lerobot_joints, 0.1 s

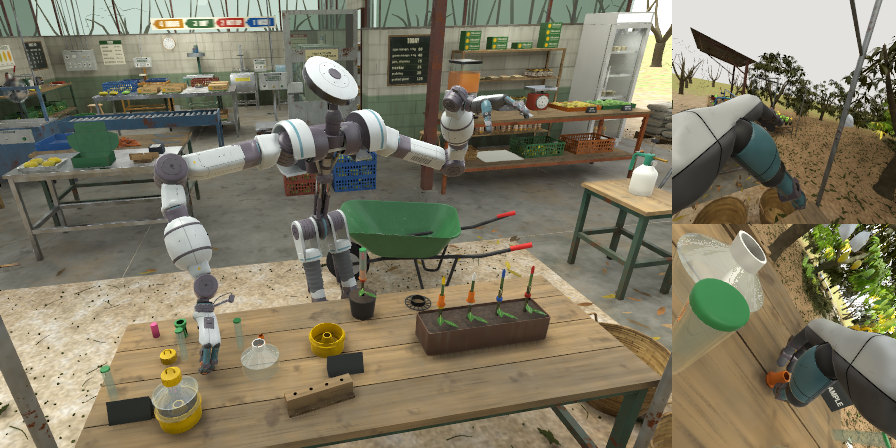R joints 61 92 -96 96 6 -24 77, 449 -773 39, -1 -35 -94, 99 -13 4, 30, tips 21 33 153, 34 83 154, 9 83 155. L joints 46 61 13 135 35 -89 84, 591 450 714, 81 -20 -56, -49 -75 -44, 119, tips 21 14 152, 30 -130 154, 6 -130 154. Torso joints 540. Base. Camera 1609 -964 1041, -77 48 -42, 54 84 -2
{"right_j1.pos": 61.0, "right_j2.pos": 92.5, "right_j3.pos": -95.7, "right_j4.pos": 95.8, "right_j5.pos": 6.2, "right_j6.pos": -24.2, "right_j7.pos": 76.5, "right_grip.pos": 25, "right_thumb_x.pos": 21.3, "right_thumb_y.pos": 33.1, "right_thumb_z.pos": 153.1, "right_index_x.pos": 33.6, "right_index_y.pos": 83.4, "right_index_z.pos": 154.4, "right_middle_x.pos": 9.2, "right_middle_y.pos": 83.3, "right_middle_z.pos": 154.6, "left_j1.pos": 46.0, "left_j2.pos": 61.0, "left_j3.pos": 12.7, "left_j4.pos": 134.7, "left_j5.pos": 35.2, "left_j6.pos": -89.4, "left_j7.pos": 83.8, "left_grip.pos": 100, "left_thumb_x.pos": 21.4, "left_thumb_y.pos": 13.5, "left_thumb_z.pos": 151.9, "left_index_x.pos": 29.9, "left_index_y.pos": -129.6, "left_index_z.pos": 153.6, "left_middle_x.pos": 5.8, "left_middle_y.pos": -130.2, "left_middle_z.pos": 154.5, "t1.pos": 539.7, "forward.pos": 0.0, "left.pos": 0.0, "turn_left.pos": 0.0}

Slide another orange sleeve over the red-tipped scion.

{"right_j1.pos": 60.7, "right_j2.pos": 91.8, "right_j3.pos": -96.1, "right_j4.pos": 95.2, "right_j5.pos": 4.5, "right_j6.pos": -24.3, "right_j7.pos": 78.3, "right_grip.pos": 19, "right_thumb_x.pos": 21.2, "right_thumb_y.pos": 37.2, "right_thumb_z.pos": 153.0, "right_index_x.pos": 33.6, "right_index_y.pos": 79.3, "right_index_z.pos": 154.3, "right_middle_x.pos": 9.2, "right_middle_y.pos": 78.2, "right_middle_z.pos": 154.6, "left_j1.pos": 45.8, "left_j2.pos": 61.0, "left_j3.pos": 12.9, "left_j4.pos": 134.7, "left_j5.pos": 35.2, "left_j6.pos": -89.4, "left_j7.pos": 83.7, "left_grip.pos": 100, "left_thumb_x.pos": 21.3, "left_thumb_y.pos": 13.5, "left_thumb_z.pos": 151.9, "left_index_x.pos": 29.9, "left_index_y.pos": -129.5, "left_index_z.pos": 153.6, "left_middle_x.pos": 5.8, "left_middle_y.pos": -130.1, "left_middle_z.pos": 154.5, "t1.pos": 539.8, "forward.pos": 0.0, "left.pos": -0.1, "turn_left.pos": 0.0}
